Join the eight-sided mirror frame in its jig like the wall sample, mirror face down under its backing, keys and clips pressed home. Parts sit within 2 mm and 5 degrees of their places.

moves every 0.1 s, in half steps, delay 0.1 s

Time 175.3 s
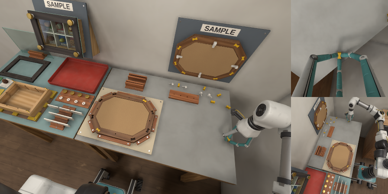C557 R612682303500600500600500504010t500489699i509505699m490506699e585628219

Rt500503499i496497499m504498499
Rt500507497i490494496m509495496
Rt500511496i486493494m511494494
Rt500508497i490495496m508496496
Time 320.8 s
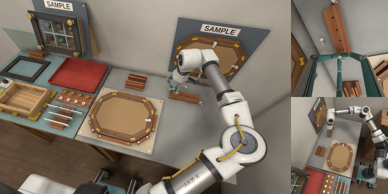C557 R548673373497598521415509449010t500490699i510506699m489506699e570602270

R488528361502406504500
R489546383503422503500m512493495
R491552421503446503500
R493544452502468501500t500503499i493498498m509495497
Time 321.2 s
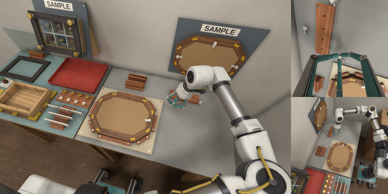C557 R546676350486597517452509413010t500491699i510506699m489506699e580610251

R494526476m508496497
R496512489499492502500
hold
hold
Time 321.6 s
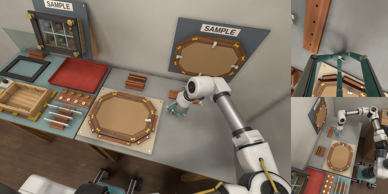C557 R545682344483597516465509407010t500490699i510506699m489506699e582614247

R497498497500500500500
hold
hold
Rt500502499i494499498m507496497
Rt500501500i498500499m502499499
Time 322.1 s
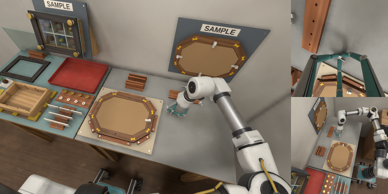C557 R545682344482597516466509406010t500490699i510506699m489506699e582614246

Rt500499500i501500500m499500500
Rt500499500i501501500m499501500
Rt500498500i502501500m499501500
Rt500497500i502502500m498501500
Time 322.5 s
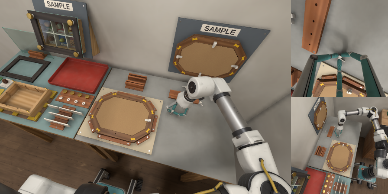C557 R545682344482597516466509406013t500489699i512507699m487507699e582614246

Rt500494500i505503500m495503500
Rt500493500
hold
Rt500497501i503502501m499500500
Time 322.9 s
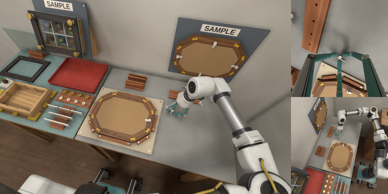C557 R545682344482597516466509406024t500482699i515509699m483510699e582614246

Ri503502501
R498490499i504502501
R498482499
R497472500e497490500
R497464500i499500500e497486500
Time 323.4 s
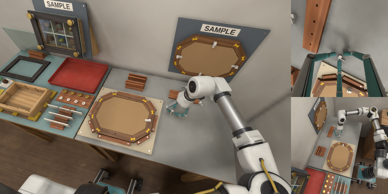C557 R545681344482597515466509406029t500480700i519511700m482510699e582614246

R498462499503494503500
R504466495506484505500
R511474493515468513500i499499500
R518484489524452518500
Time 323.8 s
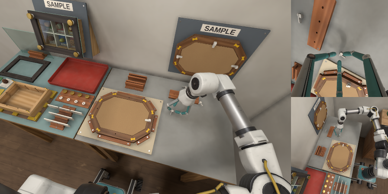C557 R545675344480596517470510405028t500480700i518511700m482510699e582612246

R524492487536436526500
R529498485546424529500
R531502485556420530500
R531504485566420527500
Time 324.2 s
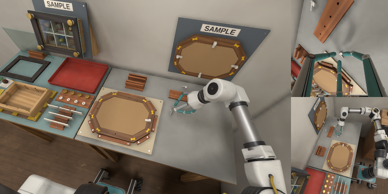C557 R548674343460588524501526404027t500480700i517510700m482510699e584620238

R531504485573424525500
R531504485577428524500
R531506485582432520500
R529506485585438520500
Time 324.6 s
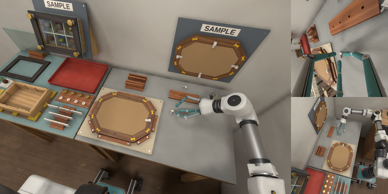C557 R551674341436570532531562428027t500480700i517510700m482510699e585629229

R524508487581450516500
R520510488569462514500
R515516492552474510500
R510520495535484506500
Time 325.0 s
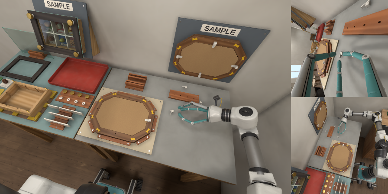C557 R554674339421548537539587470027t500480700i517510700m482510699e585634225

R503516497
hold
hold
hold
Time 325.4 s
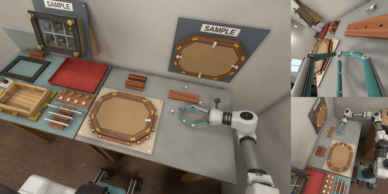C557 R555676339418543538538590482027t500480700i517510700m482510699e585635225

hold
R493500505500492500500e499494526
R488502508500486500500e501494548
R480506514500486500500e499494547
R471510512
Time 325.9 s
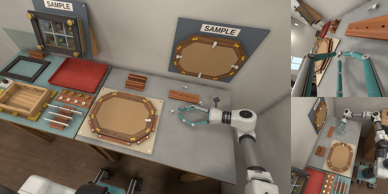C557 R554677340416542535539591483027t500480700i517510700m482510699e586635228

R463514513
R454516514
R457518513
R464514511
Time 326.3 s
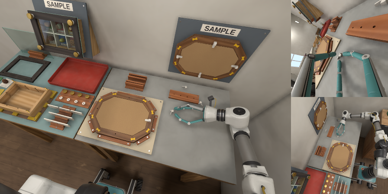C557 R549680342416542533540591484027t500480700i517510700m482510699e586635231

R476508506
hold
hold
Rm500501500
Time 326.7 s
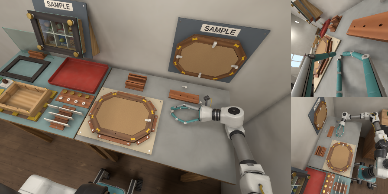C557 R546681343416542533539591484026t500480700i517509700m483509699e585635232

Ri500502500
Rm500502500
Rt500504500i497500500m502500500
R496502499t500506499i496499500m504499500
R496504499i496499500
R497504497t500505500i496499500m504499500
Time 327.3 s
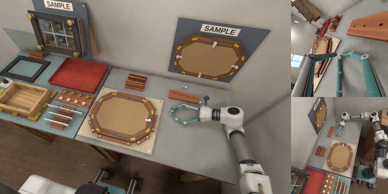C557 R545682343416542533540591484019t500485699i514507699m485507699e585635232

R498502499i496499500m504499500
Rt500504501i496499501m504500501
R496498499501500498500t500504500i496499501m504500501
R485486503498500493500t500502499i498501499m502501499
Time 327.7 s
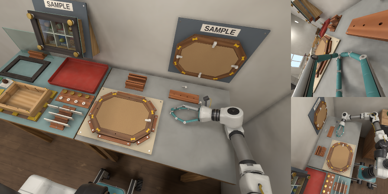C557 R546682343416543533540591484011t500489700i511504700m488505699e585635232

R469468508496498483500t500505498i492498497m507498497
R440436517489496467500t500508496i486494494m513494494
R411408524483494449500t500511495i483491492m517492493
R378400535476494430500t500509496e486410588
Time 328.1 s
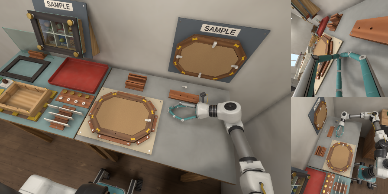C557 R540678345420552530549585482006t500495697i510504699m489504699e585634233

R356408543471494414500t500507497e468378627
R343432548468494405500m517494494e440352669
R339456550468494402500i484493494
R343476548467492406500
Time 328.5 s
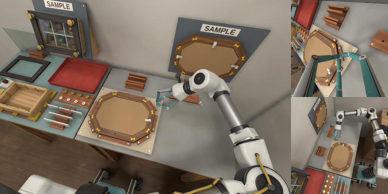C557 R520667351450586515581552474005t500495697i509503698m489503698e582617250

R348486546469492410500i483494493m517494493
R353492543469492416500
R356496543469492419500
R361502539468492423500
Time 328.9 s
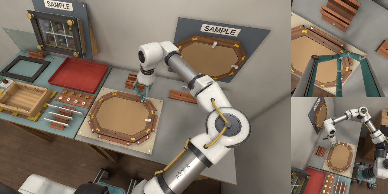C557 R500666357496600496596502473004t500496697i509504699m489503698e558594283

R374516534472492431500e261476635
R392530528476492442500
R422536518483494459500
R453532509490496475500
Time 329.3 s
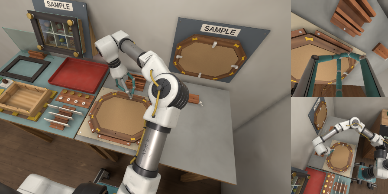C557 R483668362533593481591464480004t500496697i509504699m489503698e521587307

R478522505498498487500t500506498m518495493
hold
hold
hold
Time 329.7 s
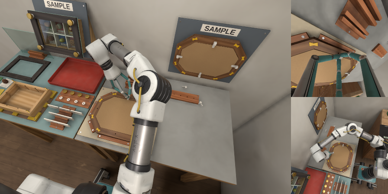C557 R480672363540589479588456482005t500495697i509504699m490503698e509590312

R497498497i482494493m518496493
hold
hold
R497502497
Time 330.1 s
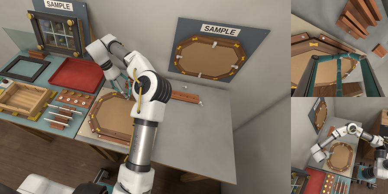C557 R480672363540589479588456482004t500496697i509504699m490504698e509590312

R497506497500498500500t500505498
R497508497
R497508497
R497506497
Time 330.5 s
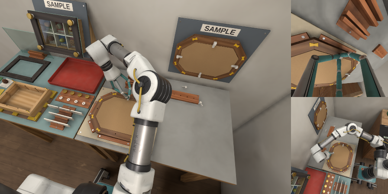C557 R480673363540589479588456482005t500495697i509504699m490504698e509590313

R498504499t500505499
R498502499
hold
hold
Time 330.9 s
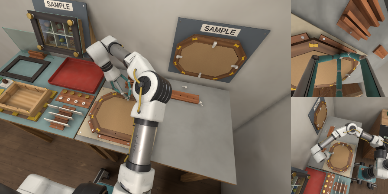C557 R480674363540589479588456483005t500495697i509504699m490504698e509591313

R497496497i482495493m519496493
R497492497
R500490497
Ri481494492
R500496497
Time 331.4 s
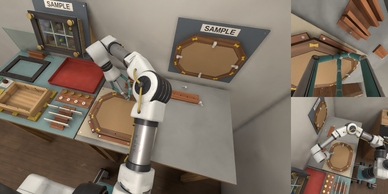C557 R480674363540589479588456483005t500496697i509504699m490504698e509591313

R498502499
R498504499i481495493
R498504499
R498502499
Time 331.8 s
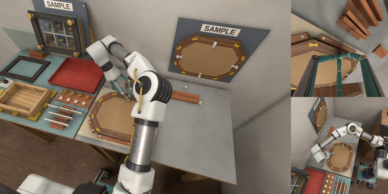C557 R480674363540589479588456483005t500496697i509504699m490504698e509591313

hold
R498502499
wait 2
R498496499
R498492499
Rt500504499
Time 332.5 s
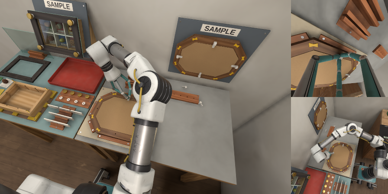C557 R480674363540589479588456483004t500496697i509505699m490504698e509591313

R497492500
R496496499
R496502499i481494492
R497504500
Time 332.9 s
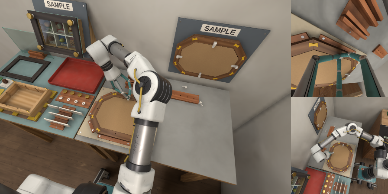C557 R480673363540589479588456482005t500496698i509505699m490504698e509591313

R498506499
hold
hold
R498496499
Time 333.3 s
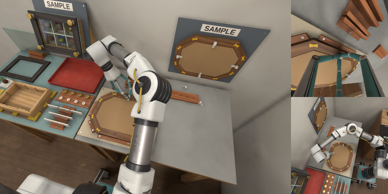C557 R480674363540589479588456482005t500496698i509505699m490504698e509591313

R498492499
R497492497
R495492496
R495496496t500503498
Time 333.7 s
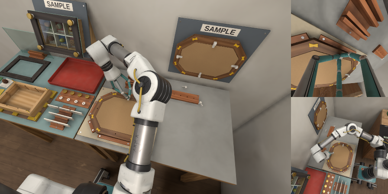C557 R480673364540589479588456483005t500496698i509505699m490504698e509591313

R497502497
R497504497m520496492
R497506497
Rt500503499
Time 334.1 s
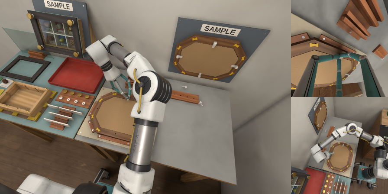C557 R479674363540589479588456483005t500496697i509504699m490504698e509591313

hold
hold
R498502499
R498504499
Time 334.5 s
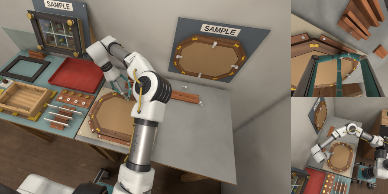C557 R479674363540589479588456482005t500495697i510504699m490504698e509591313

hold
hold
hold
Rt500502500i485496495m515497495
Rt500501500i495499499m505499499
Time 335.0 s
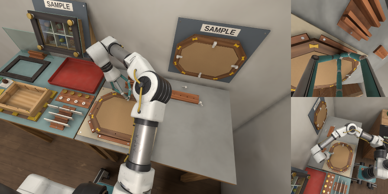C557 R479675363540589479588456483005t500495697i510504699m490504698e509592313

Rt500499500i501500500m499500500
Ri501501500m499501500
Rt500498500i501501500m499501500
Rt500497500i501501500m499501500
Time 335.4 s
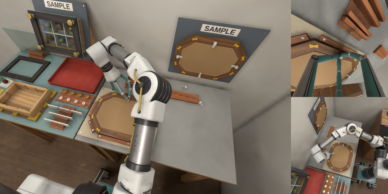C557 R479675363540589479588456483008t500494697i512505699m488505699e509592313

Rt500496500i503502500m497502500
hold
Rt500496501
Rt500495501i501501500m500501500
